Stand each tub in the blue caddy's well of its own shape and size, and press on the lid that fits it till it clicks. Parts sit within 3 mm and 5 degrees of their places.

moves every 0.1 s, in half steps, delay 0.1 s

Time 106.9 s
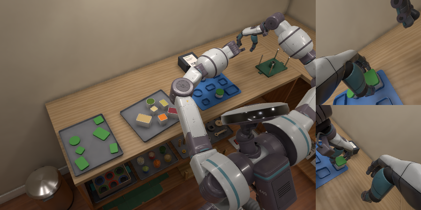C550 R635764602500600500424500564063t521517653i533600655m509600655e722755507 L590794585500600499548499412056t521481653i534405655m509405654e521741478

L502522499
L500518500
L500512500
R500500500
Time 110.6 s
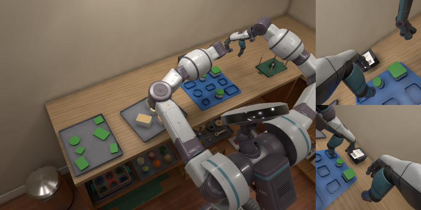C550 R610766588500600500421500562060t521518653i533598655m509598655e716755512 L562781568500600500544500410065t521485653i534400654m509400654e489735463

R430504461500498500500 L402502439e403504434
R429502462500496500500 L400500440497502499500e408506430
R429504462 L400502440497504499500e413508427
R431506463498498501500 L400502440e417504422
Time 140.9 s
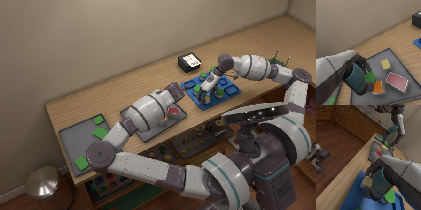C550 R566799522500600501413501450045t522526653i534591655m510591655e695770526 L496783489501600499569499428038t522471653i534412654m509414654e434739386

R500446500500506500500i499499500e498476504 L514500508501502502500
R501430502500514500500e499466503 L530500514501504502500
R505424504500524500500 L557502526500508500500
R510424505500532500500 L577504536500510500500
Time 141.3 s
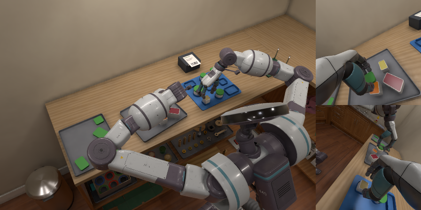C550 R566785522500600501409501459044t522525653i533590655m509590655e695764526 L502783492500600500567500426038t522471653i534412654m509414654e436738393

R519426507500536500500e508484495 L591504542500512500500e532486591
R527428509500536500500e528468485 L594504544500512500500e538484590
R539436513500536500500e543460475 L597504545500512500500e543488594
R548440517501536502500 L598502542500512500500e547488593
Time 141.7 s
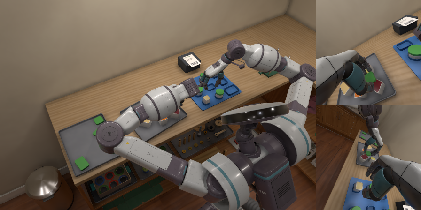C550 R571772524501600501402501481044t522525653i533590655m509590655e698760524 L519784500500600499561500421038t522471653i534412654m509414654e441736408

R560456519498534501500 L598504542500512500500e551494591
R565468525500534500500 L597504545502512499500e556496588
R571482526500534500500 L597506545502512499500e557494582
R573492525500534500500 L596506543502512499500e560498580
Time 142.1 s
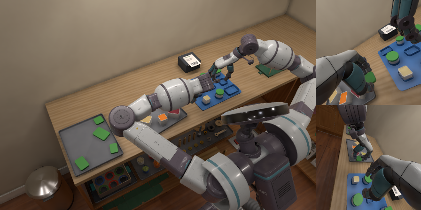C550 R586763529501600500401501511044t522525653i533590655m509590655e714755514 L543786510500600499553500415038t522471653i534412654m509414654e455733432

R574496524500536500500 L593502542502512499500e562500575
R573498525502536499500 L590504540502512499500e561494566
R571500526502534499500 L575506533502508499500
R567500524500530500500 L559506526502506499500
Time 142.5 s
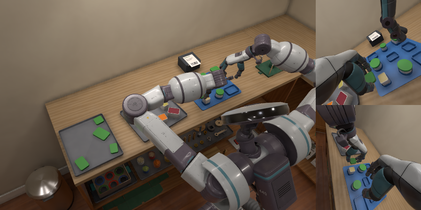C550 R601762535500600500407500536044t522525653i533590655m509590655e727754502 L562786519499600499546500411038t522471653i534412654m509414654e468732447

R561500521500520500500 L537508517
R551500517502510499500 L520510509
R531508511 L507512503
R509516504 L501512502
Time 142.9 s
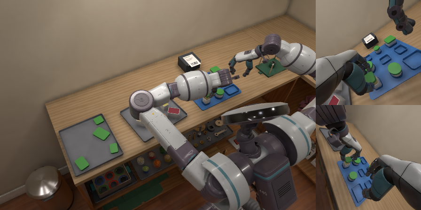C550 R612763538500600500411500545044t522525653i533590655m509590655e734754493 L567789521500600500545500411038t522471653i534412654m509414654e473734451

R500512500500500500500
hold
R500500500
hold
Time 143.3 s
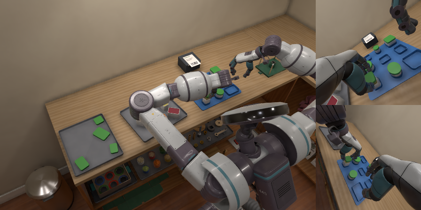C550 R612764538500600500411500546044t522525653i533590655m509590655e735754492 L567789522500600500545500411038t522471653i534412654m509414654e472735451

L500502500
L500516500498502501500
L499530498498506501500
L499532498e494514499
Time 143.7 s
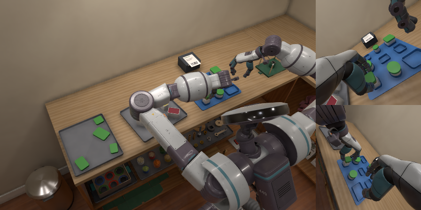C550 R612764538500600500411500546044t522525653i533590655m509590655e735754492 L567793521500600499543500410038t522471653i534412654m509414654e472737451

L500526500e498512501
L502522499e498508501
L502520499
L500512500
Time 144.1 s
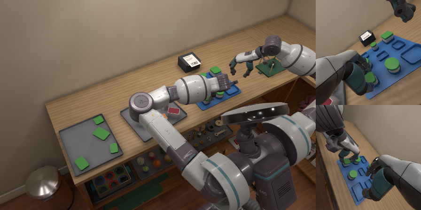C550 R612765538500600500411500545044t522525653i533590655m509590655e735754492 L567797521500600500543500410038t522471653i534412654m509414654e472739452

hold
hold
L500506500
L500508500t500489498i499505499m500506498
L500510500t501479495i499510498m500511497
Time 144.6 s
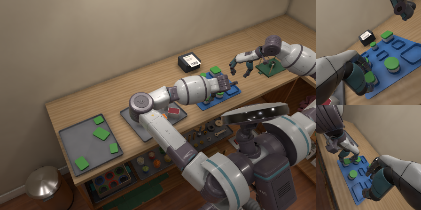C550 R612764538500600500411500545044t522525653i533590655m509590655e735754492 L567798521500600500543500410037t522471653i534413654m509414654e472739452

L498514501t502471492i498514497m500514496
L498516501
L498520501
L500522500
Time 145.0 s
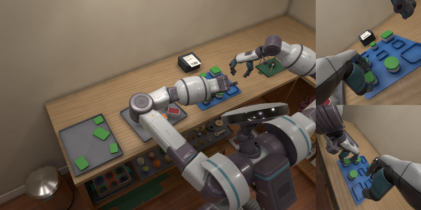C550 R612764538500600500411500545044t522525653i533590655m509590655e735754492 L567799521500600500543500410035t521470652i533414654m510415654e472740452

L500524500i499513497m499513496
hold
hold
hold
hold
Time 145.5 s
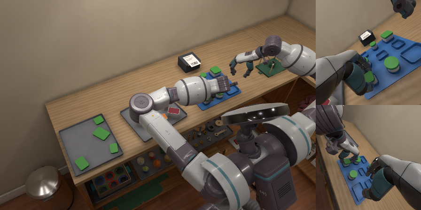C550 R612764538500600500411500545044t522525653i533590655m509590655e735754492 L567799521499600500543500410035t521470652i534414654m509415653e472740452

L497516499t502479495i498510498m499510497
L497510499t501493499i499503500m500504500
L500506500t500501500i500499500m501500500
L500504500m500499500
hold
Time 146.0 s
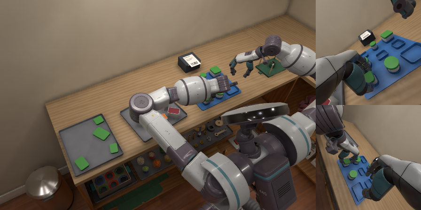C550 R612764538500600500411500545044t522525653i533590655m509590655e735754492 L567799521500600500543500410039t521472653i534412654m509413654e472740452

Lt500501500i500499500m500499500
L500500500t500502500i500497500m500497500
Lt500503500i500497500
Rt500498501i500502500m500502500 L500498500t500501500i500499500m500499500
Rt500495501i500506500m500506500 L500482500t500502500i500498500m500497500
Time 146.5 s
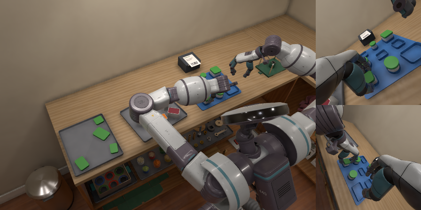C550 R612764538500600500411500545044t522525653i533590655m509590655e735754492 L567799521500600499543500410044t521474653i534409654m509410654e472740452

Rt500492500i500509500m500509500 L499462498t500502500e498476494
L496432498500502500500e497458488
R499500498i500503500 L494408494e496450483
R484502494500504500500 L486398485500502500500t500501501m500499501e488448474
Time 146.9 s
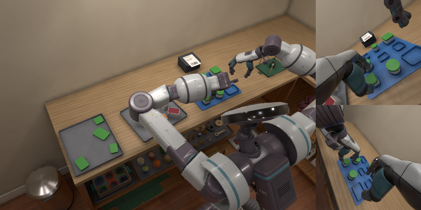C550 R612764538500600500411500545061t521518653i533599655m509599655e735754492 L567788521500600500542500409048t521476653i534408654m509408654e471732450

R465502486500510500500 L474398474500504500500e478448462
R441502478500516500500 L457410459e461456446
R422502471500522500500 L444424446499504498500e451466434
R409506465499526498500 L432448434
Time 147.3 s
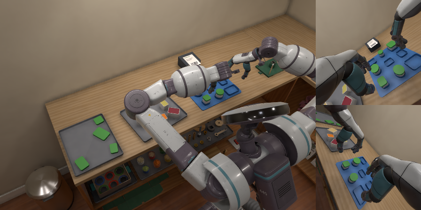C550 R603765535500600500415500553062t521517653i533599655m509600655e727754501 L560768514500600500540500408049t521477654i534408654m509407655e464723439

R403506462502526499500 L424470425
R400506462502526499500e399494588 L422488422498502501500
R400506462500528500500e388486585 L421498420498504501500e432514401
R400506462500528500500e376484581 L421500420498504501500e434516393
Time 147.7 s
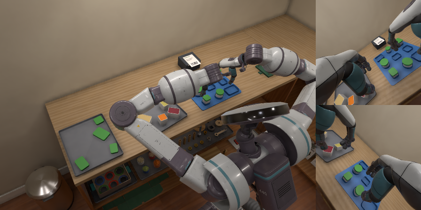C550 R583766527500600500428501569062t521517653i533599655m509600655e706753519 L545762498500600500538500408049t521477654i534408654m509407655e450725419

R400506462502528499500e367484575 L420500418e440520387
R402508461502528499500e360482567 L420502418499504498500e445530381
R402508461500528500500e354478557 L421502420e449532376
R400508462500526500500e354472546 L419500421498502501500e456530371
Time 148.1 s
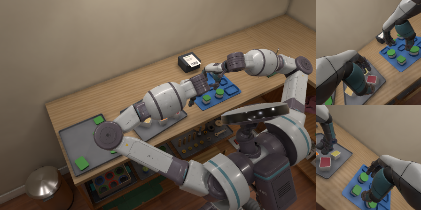C550 R562768519500600500444500583062t521517653i533599655m509600655e677749534 L528762481500600500535500406049t521477654i534408654m509407655e437730393

R400508462502526499500e360444530 L421502420498502501500e465530363
R402510461502528499500e372410511 L421500420497504499500
R402508461500528500500e377394497 L420500418
R403508462500528500500e377396486 L420500418500502500500
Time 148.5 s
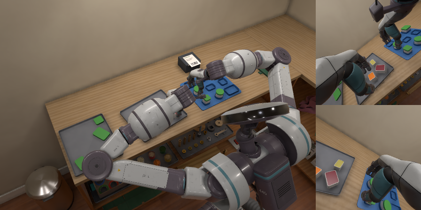C550 R540770510500600499463501593062t521517653i533599655m509600655e648733537 L510762464500600500533500406049t521477654i534408654m509407655e432737363

R404510464500528500500e371418480 L422500419500504500500
R404510464502528499500e371426473 L422500419
R404512464502526499500e371444468 L421500420498502501500
R403512462501526502500e370464464 L421500420500502500500
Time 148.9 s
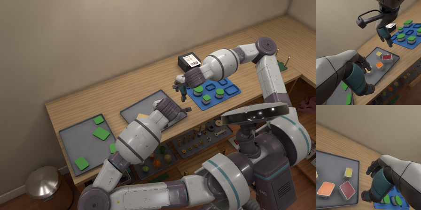C550 R522772503501600499481501598062t521517653i533599655m509600655e627719533 L496762448500600500531500405049t521477654i534408654m509407655e433744338

R403516462501528502500e375454452 L421500420500504500500
R403518462501528502500e379462447 L421500420
R403516462501528502500e380486449 L421500420500502500500
R404522464500528500500e381510450 L423502421500502500500
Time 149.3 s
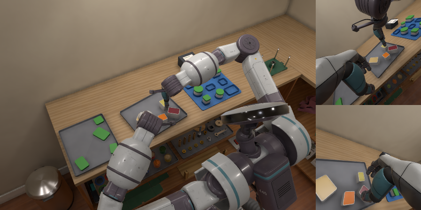C550 R498775494500600499504501600062t521517653i533599655m509600655e594711521 L477762429500600500529500404049t521477654i534408654m509407655e447753301

R405524466503526501500e382532452 L426500424500502500500
R409532465501526502500 L435500435
R416538468501524502500 L449502450498502501500
R438544478500516500500 L469510470
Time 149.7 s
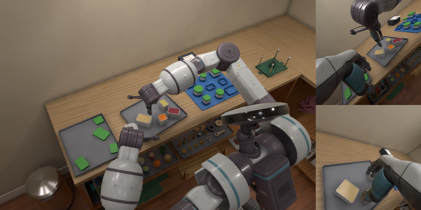C550 R478781486500600499524501597062t521517653i533599655m509600655e570718510 L462762414500600501527501404049t521477654i534408654m509407655e459758285

R460546485501508502500 L488514489
R482538495 L499510498
R494526499
R500514500500500500500
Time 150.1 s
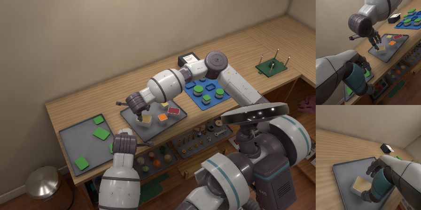C550 R470790483500600500530500595062t521517653i533599655m509600655e564724507 L459764411500600500527500404049t521477654i534408654m509407655e461758282

hold
hold
hold
hold
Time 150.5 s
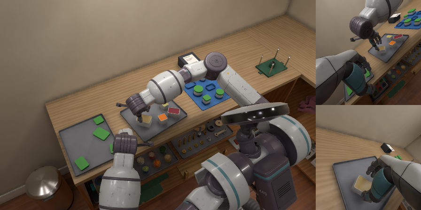C550 R470791483500600500530500595062t521517653i533599655m509600655e563724507 L459764411499600500527500404049t521477654i534408654m509407655e461758282

hold
hold
R503498501
Re504490500
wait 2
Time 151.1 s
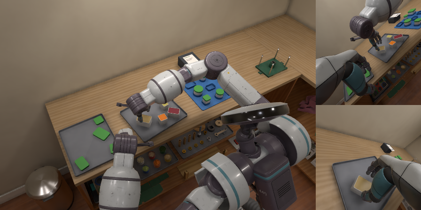C550 R471791484500600500530500595062t521517653i533599655m509600655e564723507 L459764411499600500527500404049t521477654i534408654m509407655e461758282

hold
R499512498
R500524500
R500536500
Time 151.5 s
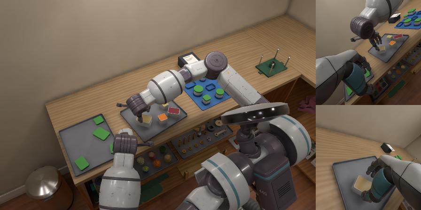C550 R471793483500600500530500595062t521517653i533599655m509600655e563724507 L459764411499600500527500404049t521477654i534408654m509407655e461758282

R500540500
R500536500
R500526500
R500514500
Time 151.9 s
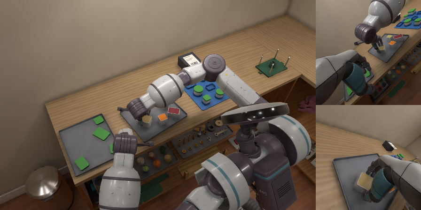C550 R471800483500600500530500595062t521517653i533599655m509600655e563728508 L459764411499600500527500404049t521477654i534408654m509407655e461758282

hold
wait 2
Rt500505500i500497500m500496500 Lt500503500i499497500m500497500
Rt500508500i500493500m500492500 Lt500506500i499493500m500494500
Rt500511500i500490500m500490500 Lt500509500i500490500m500491500
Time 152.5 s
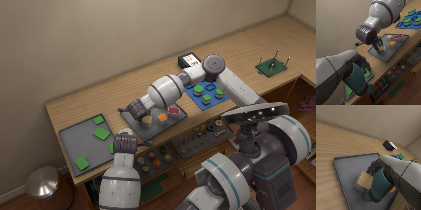C550 R471801483500600500530500595060t522518653i533598655m509599655e562729508 L459764411499600500527500404050t521477654i534407654m509406655e461758282

Rt500501500i500489500m500489500 Lt500511500i500489500m500490500
Rt500504499i500498499m500497498 Lt500512500i500489500m500489500
Rt501519496i499493498m500492496 Lt500512500i500489500m500489500
Rt503535492i499489497m499488495 Lt500510500i500491500m500490500
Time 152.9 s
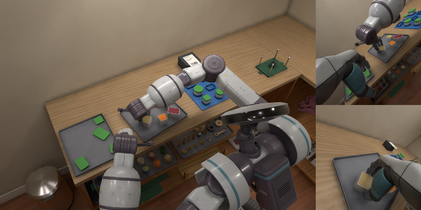C550 R471801484500600500530500595050t521520653i534591655m509591655e563729508 L459764411499600500527500404079t521492654i534392654m509392655e461758282

Rt503536491i499485497m499485495
Rt503536491i499483497m499483495
hold
hold
Ri498483496
